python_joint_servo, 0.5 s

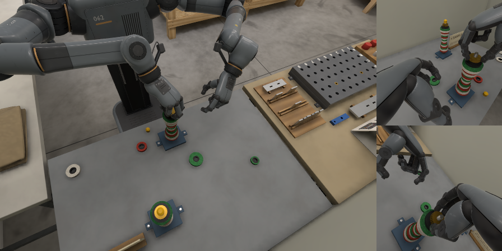R joints 93 54 -77 121 66 -68 70, 535 37 1024, 0 0 -100, 91 41 0, 26, tips 17 26 123, 25 68 125, 6 68 124, -13 41 59. L joints 36 79 -26 117 105 -58 29, 533 173 992, -29 -49 -82, -91 40 9, 39, tips 17 -8 116, 27 -84 117, 6 -43 75, -13 -40 66. Torso joints 589. Camera 873 -102 1555, -42 27 -87, 45 89 6
right.servo_j([1.619, 0.949, -1.351, 2.113, 1.160, -1.188, 1.219])
right.gripper.move(0.026)
right.move_thumb(0.017, 0.026, 0.123)
right.move_index(0.025, 0.068, 0.125)
right.move_middle(0.006, 0.068, 0.124)
right.move_ring(-0.013, 0.041, 0.059)
left.servo_j([0.628, 1.377, -0.454, 2.050, 1.839, -1.015, 0.511])
left.gripper.move(0.039)
left.move_thumb(0.017, -0.008, 0.116)
left.move_index(0.027, -0.084, 0.117)
left.move_middle(0.006, -0.043, 0.075)
left.move_ring(-0.013, -0.040, 0.066)
torso.move(0.589)

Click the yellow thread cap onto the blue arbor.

right.servo_j([1.737, 0.731, -1.409, 1.999, 1.195, -1.651, 1.946])
right.gripper.move(0.011)
right.move_thumb(0.019, 0.037, 0.120)
right.move_index(0.024, 0.061, 0.123)
right.move_middle(0.006, 0.062, 0.122)
right.move_ring(-0.013, 0.042, 0.056)
left.servo_j([0.628, 1.378, -0.454, 2.052, 1.838, -1.014, 0.514])
left.gripper.move(0.038)
left.move_ring(-0.013, -0.040, 0.067)
